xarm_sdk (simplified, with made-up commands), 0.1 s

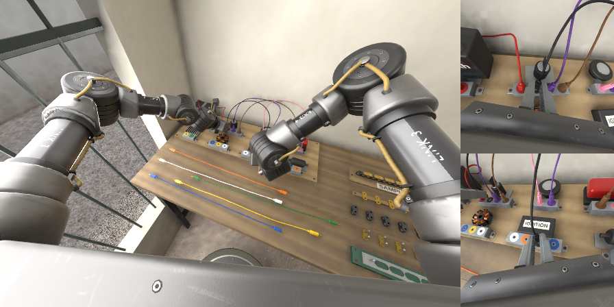R 544 -87 65, 74 6 -67, 7 -100 0, 11. L 717 76 65, 65 -36 -66, -49 -87 0, 11. Base. Camera 126 7 577, 62 5 -78, 8 -100 0
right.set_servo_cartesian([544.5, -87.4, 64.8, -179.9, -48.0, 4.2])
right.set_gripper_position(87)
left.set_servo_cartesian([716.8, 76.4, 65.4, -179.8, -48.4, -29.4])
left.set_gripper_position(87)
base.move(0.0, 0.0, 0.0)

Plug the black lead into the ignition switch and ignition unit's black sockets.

right.set_servo_cartesian([544.6, -87.3, 58.6, -179.9, -48.0, 4.2])
right.set_gripper_position(2)
left.set_servo_cartesian([717.1, 75.4, 59.1, -179.8, -48.4, -29.5])
left.set_gripper_position(2)
